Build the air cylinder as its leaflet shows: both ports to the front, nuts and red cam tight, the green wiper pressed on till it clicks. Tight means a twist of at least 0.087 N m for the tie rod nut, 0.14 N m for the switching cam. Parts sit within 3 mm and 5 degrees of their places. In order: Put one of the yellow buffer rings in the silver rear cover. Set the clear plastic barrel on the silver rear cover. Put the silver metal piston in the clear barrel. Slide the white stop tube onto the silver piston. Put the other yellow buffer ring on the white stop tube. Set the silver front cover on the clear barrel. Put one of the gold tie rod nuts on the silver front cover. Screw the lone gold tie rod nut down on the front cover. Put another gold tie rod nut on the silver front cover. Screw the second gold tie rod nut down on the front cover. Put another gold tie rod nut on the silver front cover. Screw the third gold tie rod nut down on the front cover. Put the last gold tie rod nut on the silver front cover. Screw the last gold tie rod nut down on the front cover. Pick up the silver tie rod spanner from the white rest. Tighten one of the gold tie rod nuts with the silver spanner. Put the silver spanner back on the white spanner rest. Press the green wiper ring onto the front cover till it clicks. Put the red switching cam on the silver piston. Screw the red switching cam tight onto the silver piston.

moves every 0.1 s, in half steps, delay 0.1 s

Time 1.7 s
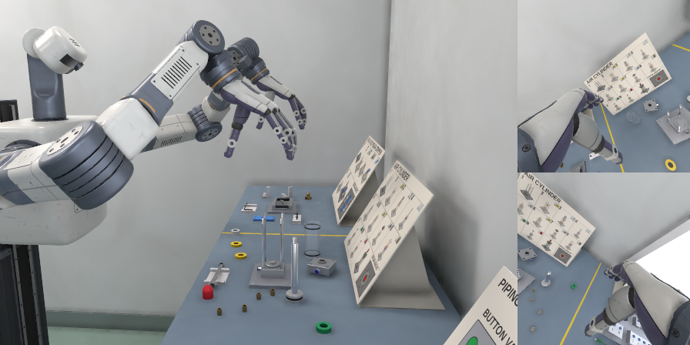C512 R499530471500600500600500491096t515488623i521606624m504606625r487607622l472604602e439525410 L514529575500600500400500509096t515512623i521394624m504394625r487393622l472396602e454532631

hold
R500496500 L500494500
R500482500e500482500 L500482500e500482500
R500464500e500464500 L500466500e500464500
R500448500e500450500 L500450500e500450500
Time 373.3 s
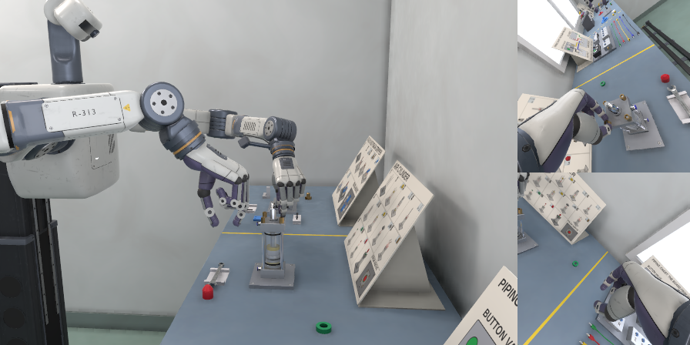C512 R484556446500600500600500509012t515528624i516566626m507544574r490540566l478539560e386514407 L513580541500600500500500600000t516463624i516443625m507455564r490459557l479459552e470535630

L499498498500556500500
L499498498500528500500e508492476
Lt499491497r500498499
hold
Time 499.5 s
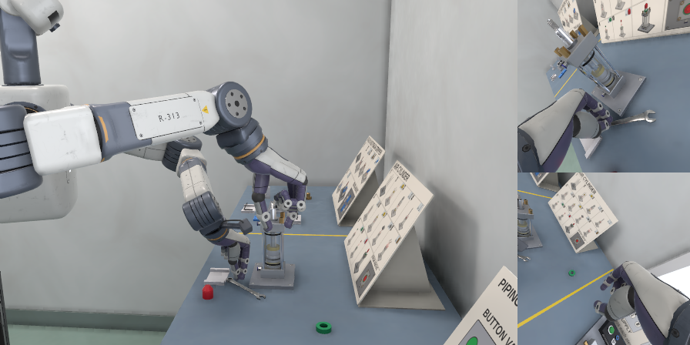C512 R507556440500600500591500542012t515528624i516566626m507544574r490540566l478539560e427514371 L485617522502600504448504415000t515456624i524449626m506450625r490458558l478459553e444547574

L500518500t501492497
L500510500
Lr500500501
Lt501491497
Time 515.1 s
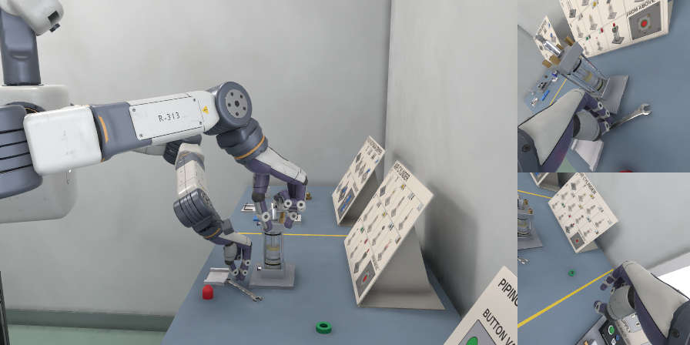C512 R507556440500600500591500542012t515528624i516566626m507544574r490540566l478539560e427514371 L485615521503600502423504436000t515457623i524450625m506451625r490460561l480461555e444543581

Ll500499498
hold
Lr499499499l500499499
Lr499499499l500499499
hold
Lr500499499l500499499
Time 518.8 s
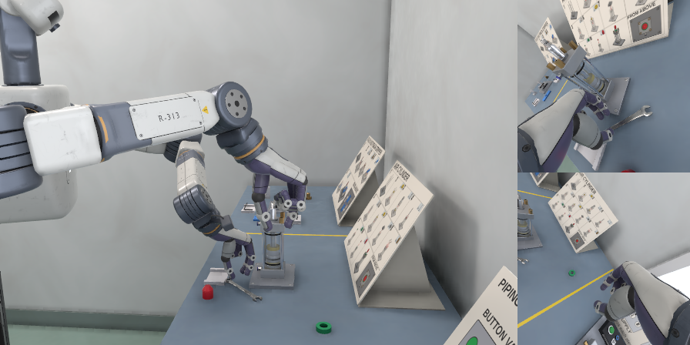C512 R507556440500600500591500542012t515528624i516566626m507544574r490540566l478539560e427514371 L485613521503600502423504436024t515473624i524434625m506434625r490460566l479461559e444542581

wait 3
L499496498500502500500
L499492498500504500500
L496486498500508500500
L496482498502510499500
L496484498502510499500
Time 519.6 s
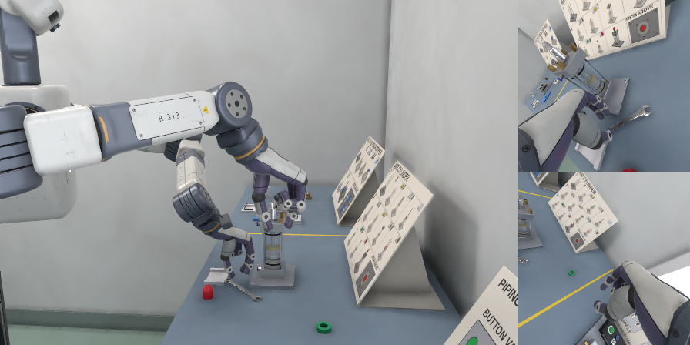C512 R507556440500600500591500542012t515528624i516566626m507544574r490540566l478539560e427514371 L485612521503600502421504439024t515473624i524434625m506434625r490460566l479461559e444541582

L499488498500508500500
L500494500
L500496500
hold
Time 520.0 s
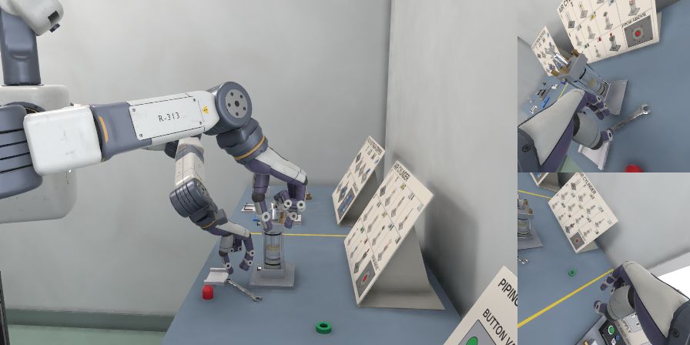C512 R507556440500600500591500542012t515528624i516566626m507544574r490540566l478539560e427514371 L484610521504600502418504442024t515473624i524434625m506434625r490460566l479461559e444539583

hold
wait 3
L500506500
L500512500
L499522498e502504492
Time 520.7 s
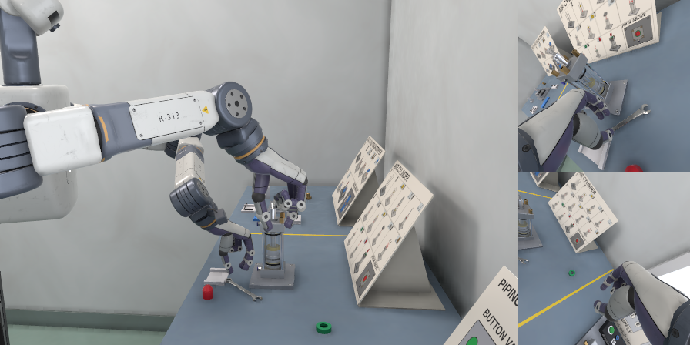C512 R507556440500600500591500542012t515528624i516566626m507544574r490540566l478539560e427514371 L484610521504600502418504442024t515473624i524434625m506434625r490460566l479461559e444540583

L499528498e501508490
L499532498
L500532500502500499500
L500528500
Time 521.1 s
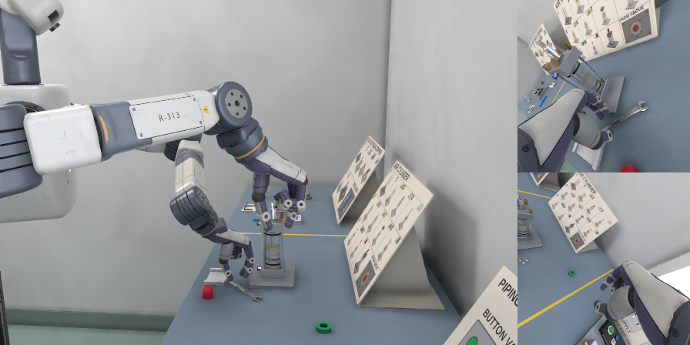C512 R507556440500600500591500542012t515528624i516566626m507544574r490540566l478539560e427514371 L484616521504600503418505442024t515473624i524434625m506434625r490460566l479461559e444542582

L500522500
L500516500
L499512498
hold
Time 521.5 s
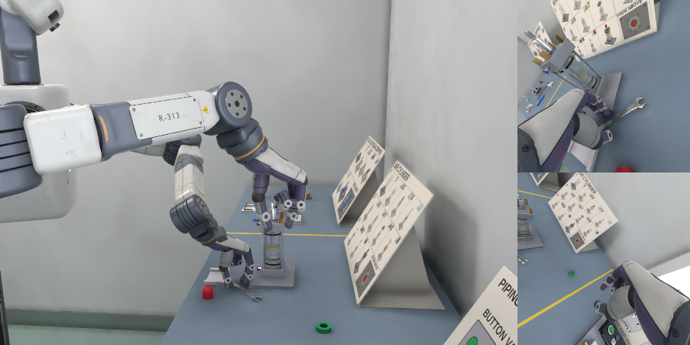C512 R507556440500600500591500542012t515528624i516566626m507544574r490540566l478539560e427514371 L484619521504600503418505442024t515473624i524434625m506434625r490460566l479461559e444544581

hold
hold
Lt500496500i500505500m500505500
hold
Lt500496500i500505500m500505500
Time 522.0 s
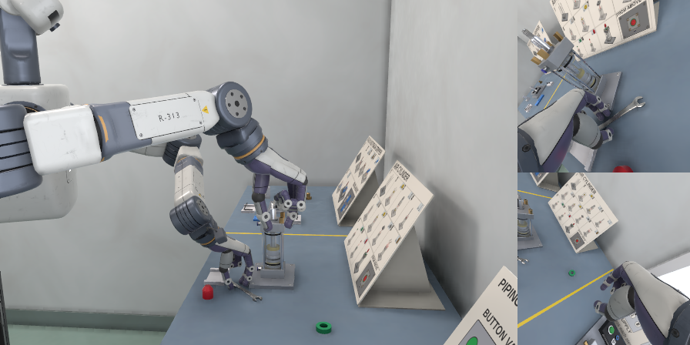C512 R507556440500600500591500542012t515528624i516566626m507544574r490540566l478539560e427514371 L484620520504600503418505442018t515470624i524437625m506437625r490460566l479461559e444545581

Lt500497500i500505500m500505500
Lt500497500i500505500m500505500
Lt500497500i500505500m500505500
Lt500497500i500505500m500505500
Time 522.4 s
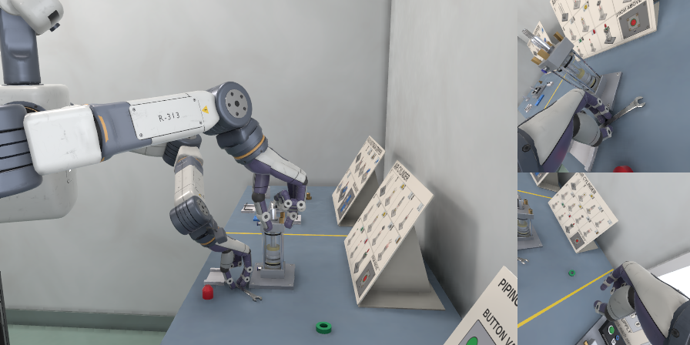C512 R507556440500600500591500542012t515528624i516566626m507544574r490540566l478539560e427514371 L484620520504600503418505442008t515466624i524443626m506443626r490460566l479461559e444544581

Lt500497501i500506500m500499500
Lt499496501
Lt499495500i499501500m500498500
L500500500t500498499i499502499m500502499
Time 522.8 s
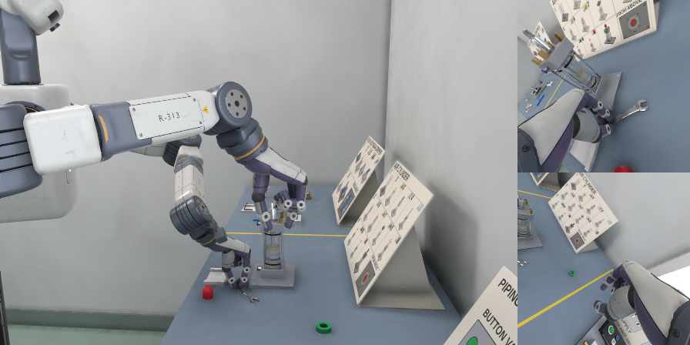C512 R507556440500600500591500542012t515528624i516566626m507544574r490540566l478539560e427514371 L484620520504600503418505442003t515463625i524447626m506442626r490460566l479461559e444544581

Lt501492497i499506498m500506498r500500499
L501498502t501490497i499507498m500506498r500500497l500500498
L500494500t501491497m500505498
L500488500r500500497l500500497
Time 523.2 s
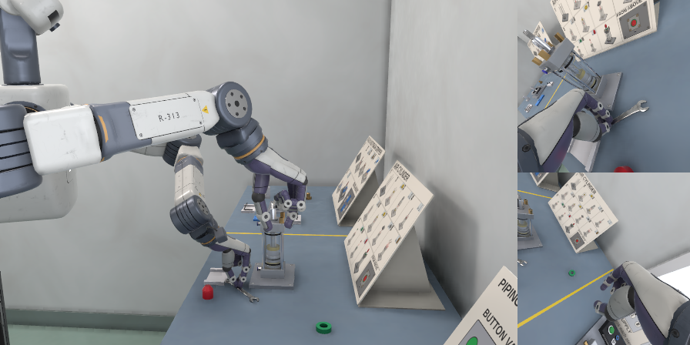C512 R507556440500600500591500542012t515528624i516566626m507544574r490540566l478539560e427514371 L484619521504600503418505442000t515458623i524450625m506448624r490460564l479461557e444544581

L500480500t501493497i498505498r500500497
L500476500t501492497m500503499r500500497l501499498
L500478500t501491497i498506498r500500497l501499498
L500484500t502490496i498506497m499504498r500500497l500499498
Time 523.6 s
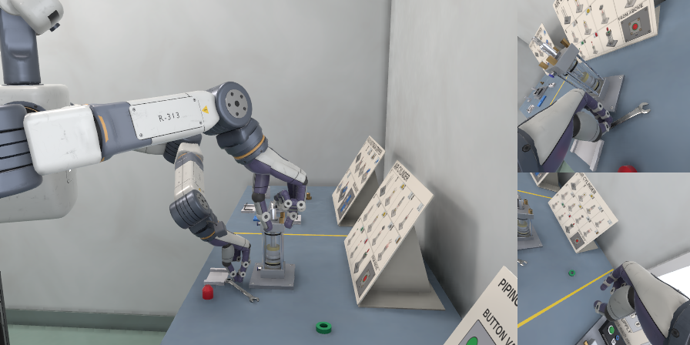C512 R507556440500600500591500542012t515528624i516566626m507544574r490540566l478539560e427514371 L484615521504600503418505442000t515457623i523450625m506449624r490460560l479460555e444542582

Lr500499497l500500498
Lt502489496l500500498
Ll500499498
Lr499499499
Ll500499499
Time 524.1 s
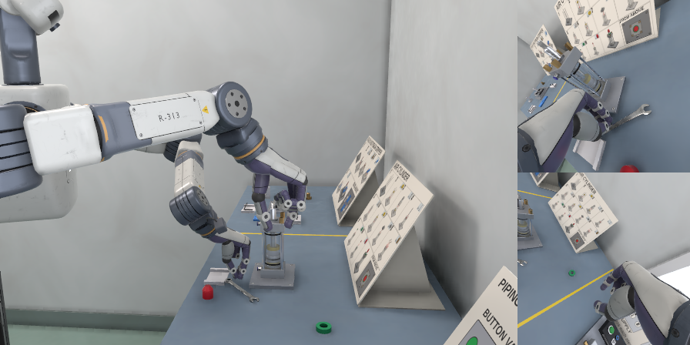C512 R507556440500600500591500542012t515528624i516566626m507544574r490540566l478539560e427514371 L484614521504600503418505442000t515456623i523450625m505449623r490458556l478458551e444542582

Lr500499499
Lr500499499
Lr500499499
Lr500499499
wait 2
L500504500
L500510500
L500516500
L500520500e501504494
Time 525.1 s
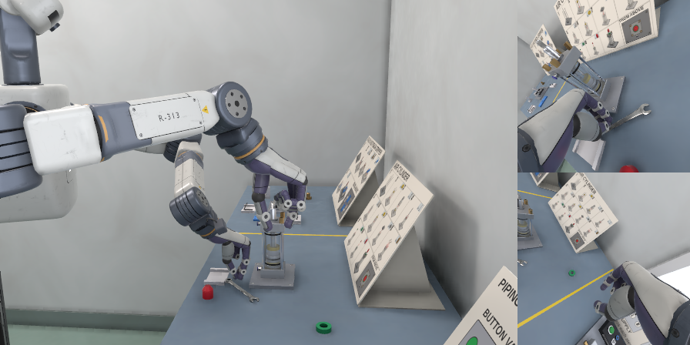C512 R507556440500600500591500542012t515528624i516566626m507544574r490540566l478539560e427514371 L484615521504600503418505442000t515456623i523450625m505449623r490457556l478458551e444543582

L500520500
L500516500
hold
hold
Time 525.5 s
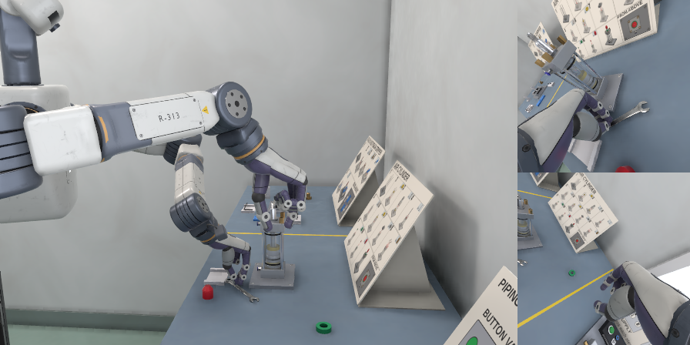C512 R507556440500600500591500542012t515528624i516566626m507544574r490540566l478539560e427514371 L484619521504600503418505442000t515456623i523450625m505449623r490457556l478458551e444544581

hold
Lt502491497m500503499
Lt501497498i500501499m501499500r500501502l500501501
Lt501508500i501492500m501491501r500502506l500501503
Lt500515501i502487500m501486501r500503506l501503506
Lt500515502i501487501r500501507l501502507
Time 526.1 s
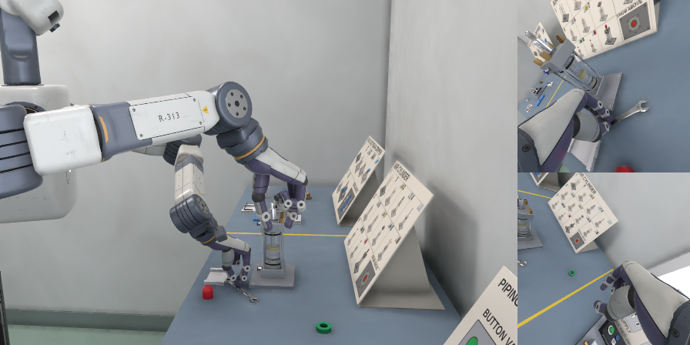C512 R507556440500600500591500542012t515528624i516566626m507544574r490540566l478539560e427514371 L484619521504600503418505442000t515458622i524448625m506446624r490459558l478459552e444544581

L500502500i499491501m500493501
Li499496500r500499503
Lr500500502
Lr500500501
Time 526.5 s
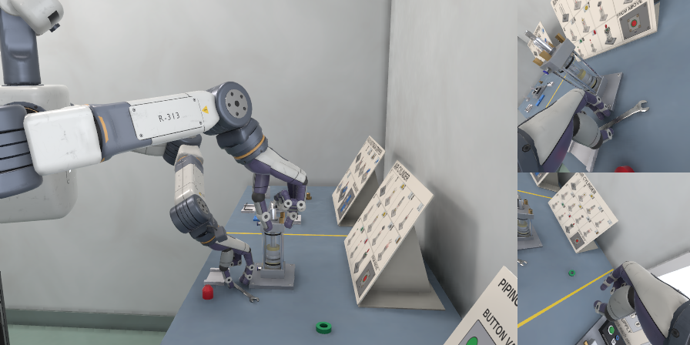C512 R507556440500600500591500542012t515528624i516566626m507544574r490540566l478539560e427514371 L484619521504600503418505442024t515473624i524434625m507434625r490460566l479461559e444544581

L500496500
L500492500
L500482500
L500476500
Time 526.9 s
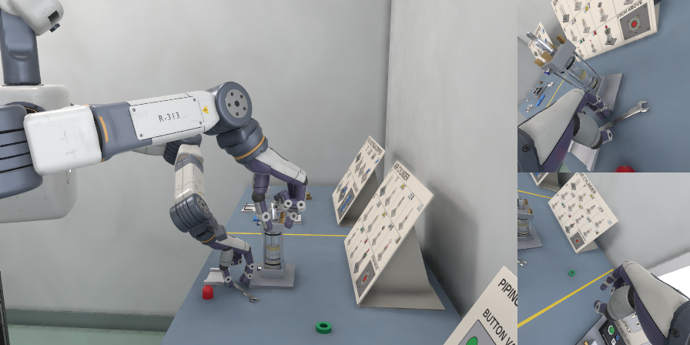C512 R507556440500600500591500542012t515528624i516566626m507544574r490540566l478539560e427514371 L484618521504600503418505442024t515473624i524434625m507434625r490460566l479461559e444543581

L500474500
L500480500
L500488500
L500494500
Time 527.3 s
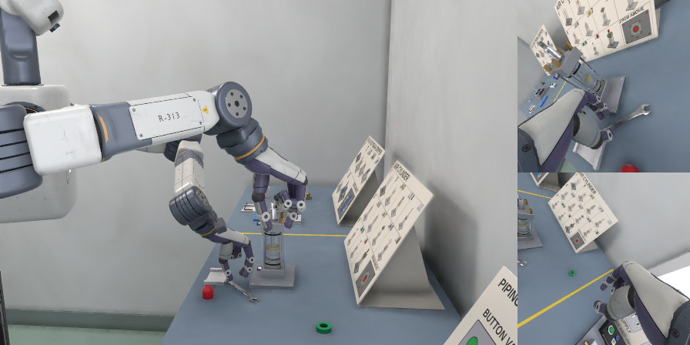C512 R507556440500600500591500542012t515528624i516566626m507544574r490540566l478539560e427514371 L484614521504600503418505442024t515473624i524434625m507434625r490460566l479461559e444541582

hold
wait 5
L500498500498502501500
L499494498498504501500
L499486498498506501500
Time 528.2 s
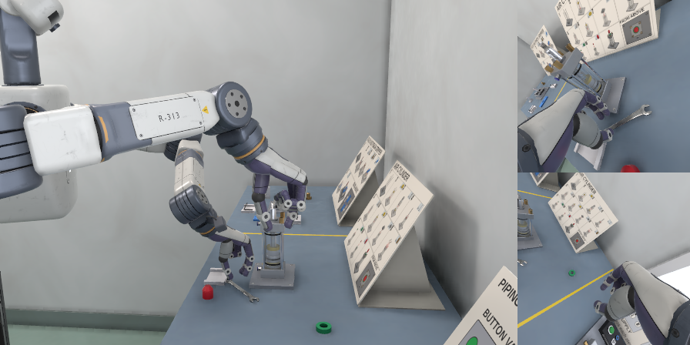C512 R507556440500600500591500542012t515528624i516566626m507544574r490540566l478539560e427514371 L484613520504600502418505443024t515473624i524434625m507434625r490460566l479461559e444541583

L499482498500508500500
L500484500500508500500
L500488500500506500500
hold
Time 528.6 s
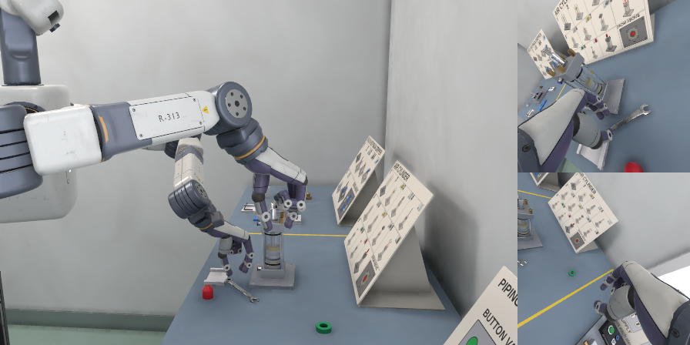C512 R507556440500600500591500542012t515528624i516566626m507544574r490540566l478539560e427514371 L484611520504600502416504447024t515473624i524434625m507434625r490460566l479461559e444539584

L499496498500502500500
hold
hold
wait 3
L500508500
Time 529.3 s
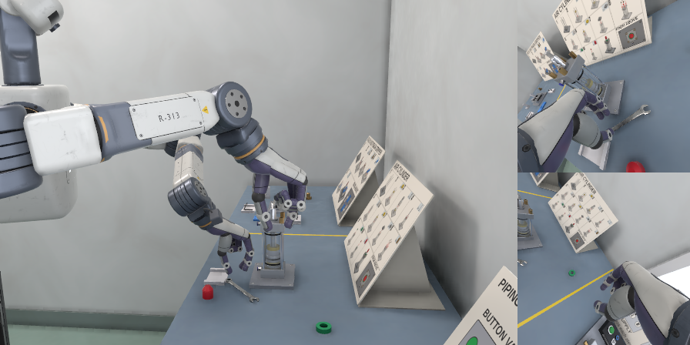C512 R507556440500600500591500542012t515528624i516566626m507544574r490540566l478539560e427514371 L484610520504600502415504448024t515473624i524434625m507434625r490460566l479461559e444539584

L500516500e501502497
L497528499
L499536498500502500500
L500540500
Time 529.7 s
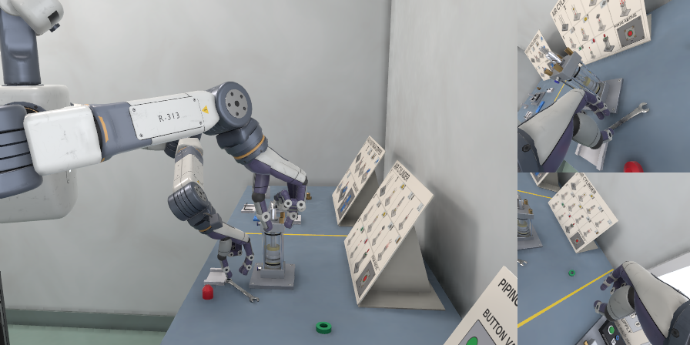C512 R507556440500600500591500542012t515528624i516566626m507544574r490540566l478539560e427514371 L484614520504600502415504448024t515473624i524434625m507434625r490460566l479461559e444541583

L500536500
L498526501
L500514500
L500506500
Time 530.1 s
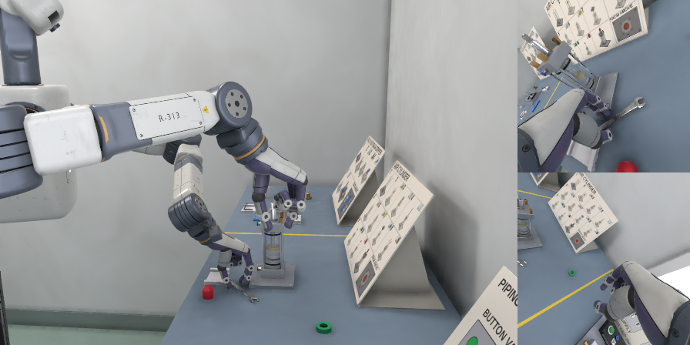C512 R507556440500600500591500542012t515528624i516566626m507544574r490540566l478539560e427514371 L484619520504600502414504449024t515473624i524434625m507434625r490460566l479461559e443544583

hold
hold
Lt500495500i500504500m500505500
hold
Lt500495500i500504500m500505500
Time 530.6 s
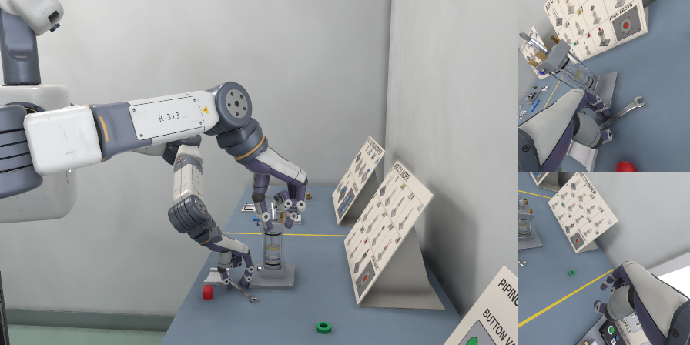C512 R507556440500600500591500542012t515528624i516566626m507544574r490540566l478539560e427514371 L484620520504600502414504449022t515472624i524435625m507435625r490460566l479461559e443544583

Lt500496500i500505500m500505500
Lt500496500m500505500
Lt500496500i500505500m500506500
Lt500496500i500505500m500501500
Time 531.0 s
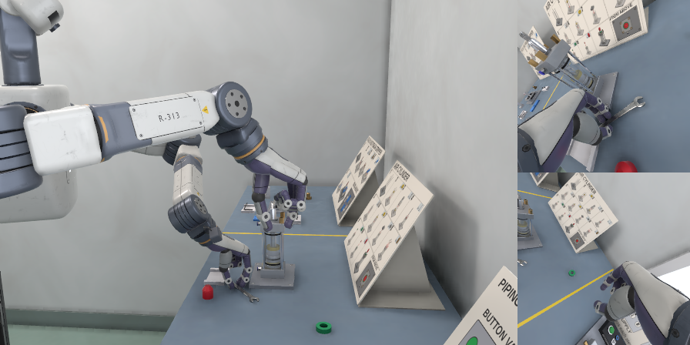C512 R507556440500600500591500542012t515528624i516566626m507544574r490540566l478539560e427514371 L484620520504600502414504449008t515465624i524442625m507442626r490460566l479461559e443544583

Lt500496500i500505500
Lt500495500i500505500
Lt500495500i500504500
Lt500496499i499503499m500503499
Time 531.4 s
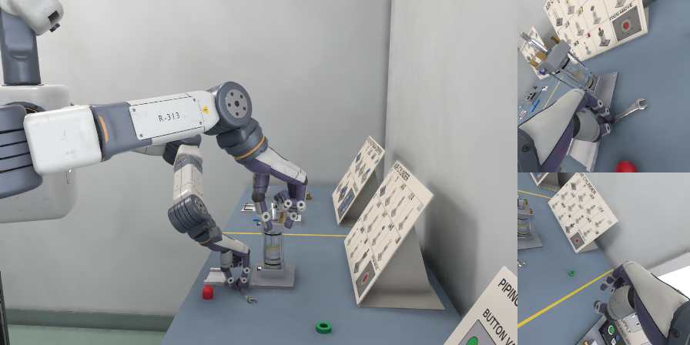C512 R507556440500600500591500542012t515528624i516566626m507544574r490540566l478539560e427514371 L484620520504600502414504449001t515461625i524446626m507443626r490460566l479461559e443544583

Lt501491497i498506498m499507498r500500498l500499499
Lt501486495i498507497m499509497r500500497l501500497
Lt501487495i498507497r500500497l501500497
Lr500500497l501500497
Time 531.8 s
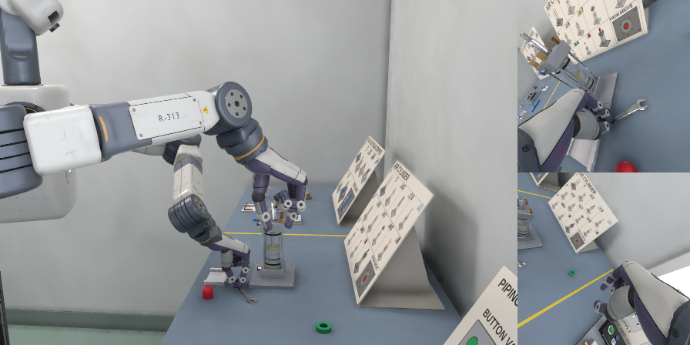C512 R507556440500600500591500542012t515528624i516566626m507544574r490540566l478539560e427514371 L484619520504600502414504449000t515458624i524449625m506445625r490460564l479461558e443544583

Lr500500497
L500502500r500500497l500500498
L500498500r500500497l500500498
L500494500l500500498
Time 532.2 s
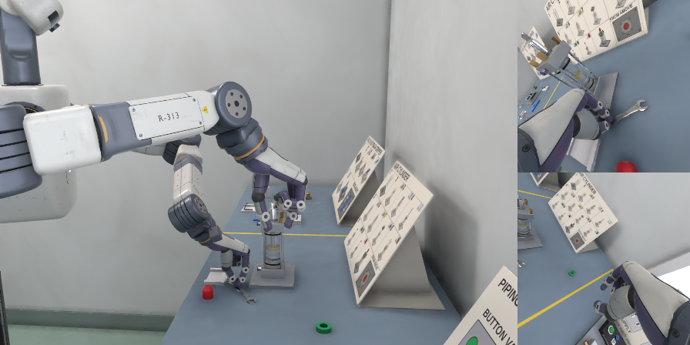C512 R506556440500600500591500542012t515528624i516566626m507544574r490540566l478539560e427514371 L484619520504600502414504449000t514456623i523450625m506445626r490460560l479461554e443544583

L500486500t502490496r500499497l500499498
L500478500t502490496e504482502
L501476502t502489496m500505497l500499499
L501480502r499499499l500499499
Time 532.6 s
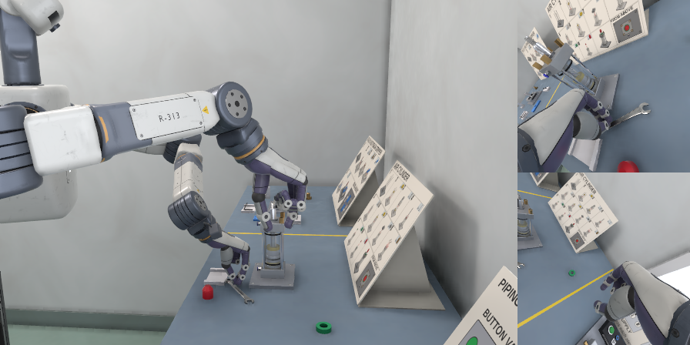C512 R507556440500600500591500542012t515528624i516566626m507544574r490540566l478539560e427514371 L484616520504600502414504449000t514455623i523449625m506448625r491459557l479460552e444541583

L500488500l500499499
Li499507498r499499499l500499499
Lr500498499
Lm499506497
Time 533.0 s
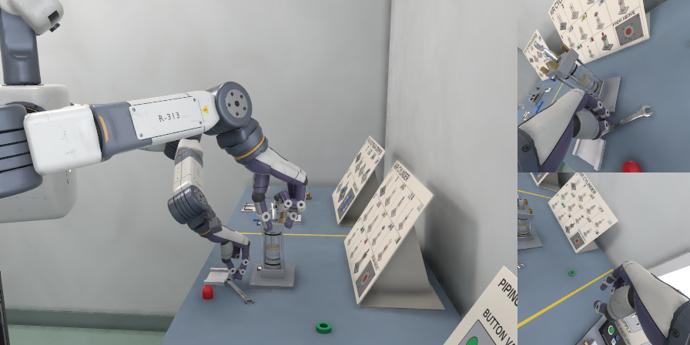C512 R507556440500600500591500542012t515528624i516566626m507544574r490540566l478539560e427514371 L484614520504600502414504449000t514455623i524449625m506448625r490458556l478459551e444540584

hold
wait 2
L500504500
L500510500
L500518500
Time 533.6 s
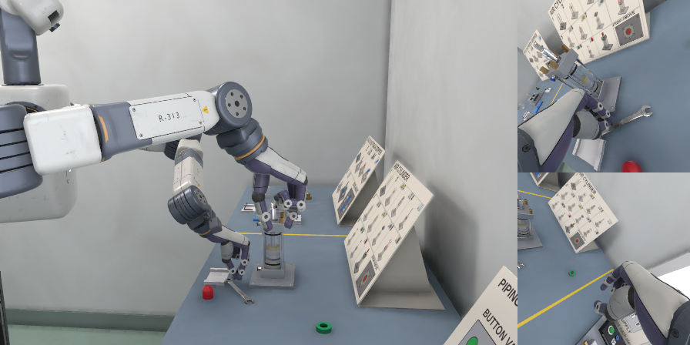C512 R507556440500600500591500542012t515528624i516566626m507544574r490540566l478539560e427514371 L484615520504600502414504449000t514455623i524450625m505448624r490457556l478458551e444541583

L500522500
L500520500
L500516500
hold
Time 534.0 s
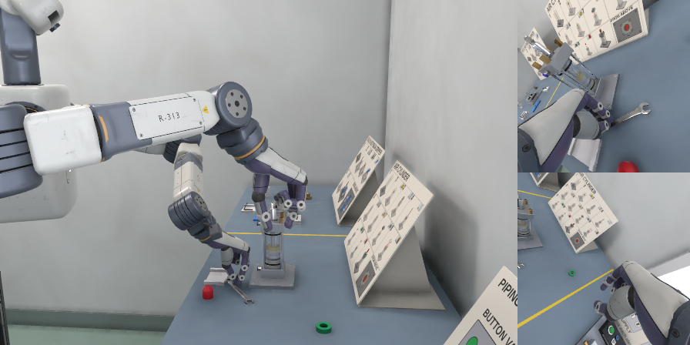C512 R507556440500600500591500542012t515528624i516566626m507544574r490540566l478539560e427514371 L484619520504600502414504449000t514455623i524450625m505448624r490457556l478458551e443543583

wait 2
Lm500505498
Lt502495498i499501499m500501499r500501502l500501501
Lt501508500i500492500m501492500r500501504l501501503
Lt500516501i499490500m501487501r500504507l501502507
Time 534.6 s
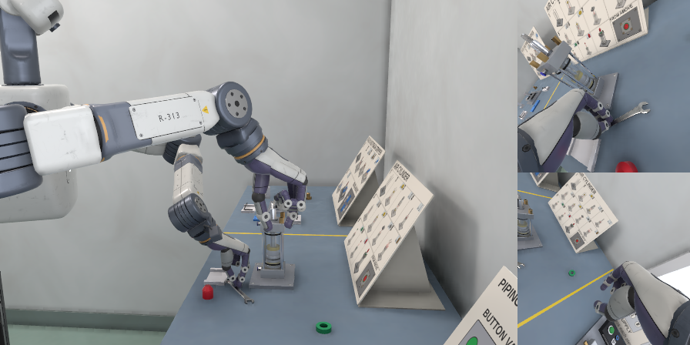C512 R507556440500600500591500542012t515528624i516566626m507544574r490540566l478539560e427514371 L484619520504600502414504449000t515457623i524448625m506446624r490458558l478459552e443544583

Lt500516501i501487501m501488501r500502507l500501505
Li500490501r500501505
Li500494500r500499503l500500502
Lr500500502
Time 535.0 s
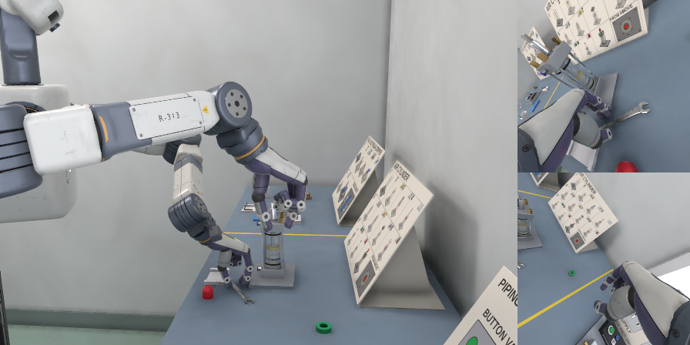C512 R507556440500600500591500542012t515528624i516566626m507544574r490540566l478539560e427514371 L484619520504600502414504449023t515472624i524434626m507434625r490460565l478460557e443544583

hold
Ll500500501
hold
L500498500
L500494500
L500484500
L500476500
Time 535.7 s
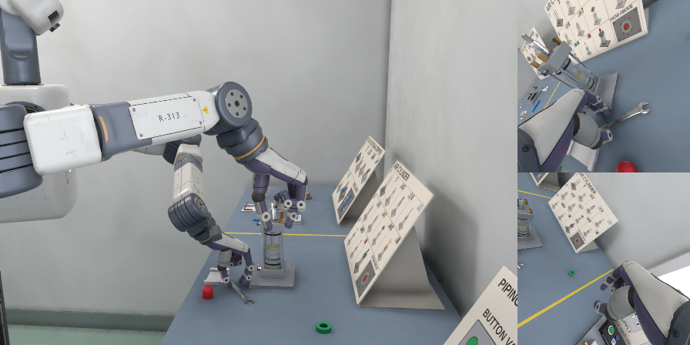C512 R507556440500600500591500542012t515528624i516566626m507544574r490540566l478539560e427514371 L484618520504600502414504449024t515473624i524434626m507434625r490460566l478460559e443543583

L501474502
L501478502e504482502
L500486500
hold
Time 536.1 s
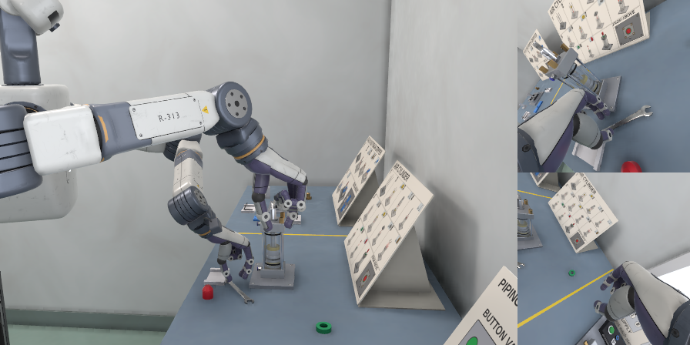C512 R507556440500600500591500542012t515528624i516566626m507544574r490540566l478539560e427514371 L484614520504600502414504449024t515473624i524434626m507434625r490460566l478460559e444540584

hold
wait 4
L500496500500502500500
L499492498500506500500
L497486499500510500500
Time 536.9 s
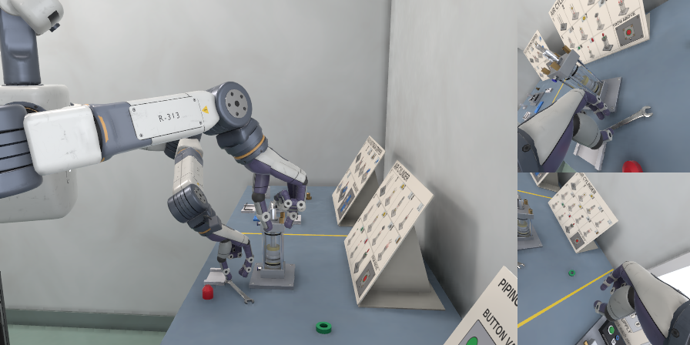C512 R507556440500600500591500542012t515528624i516566626m507544574r490540566l478539560e427514371 L484613520504600502414504449024t515473624i524434626m507434625r490460566l478460559e444540584

L496484498500514500500
L496484498500512500500
L498488497500510500500
hold
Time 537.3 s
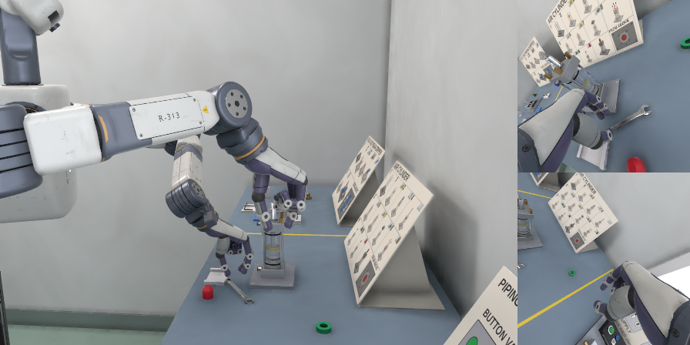C512 R507556440500600500591500542012t515528624i516566626m507544574r490540566l478539560e427514371 L483611520504600502411504455024t515473624i524434626m507434625r490460566l478460559e444538586

hold
hold
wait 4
L500506500
L500514500
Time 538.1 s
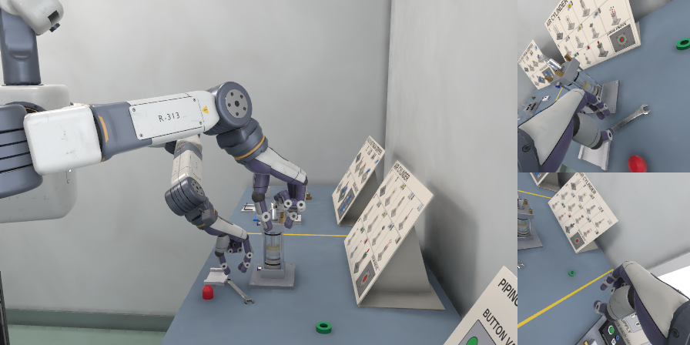C512 R507556440500600500591500542012t515528624i516566626m507544574r490540566l478539560e427514371 L483610519504600502410504457024t515473624i524434626m507434625r490460566l478460559e444537586

L498526501
L497536499
L497540499e499518491
L500536500500502500500
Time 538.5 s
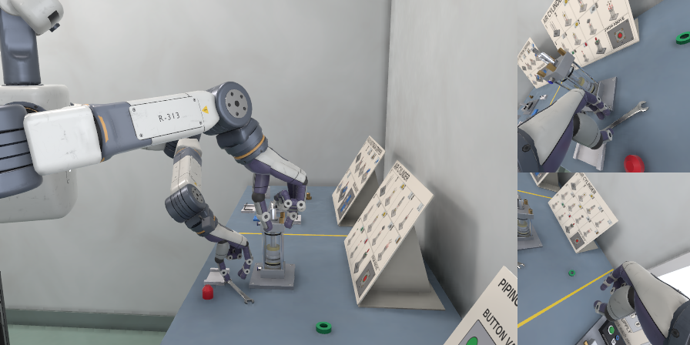C512 R507556440500600500591500542012t515528624i516566626m507544574r490540566l478539560e427514371 L483616519504600502410504457024t515473624i524434626m507434625r490460566l478460559e443541585

L500524500
L500516500
hold
hold
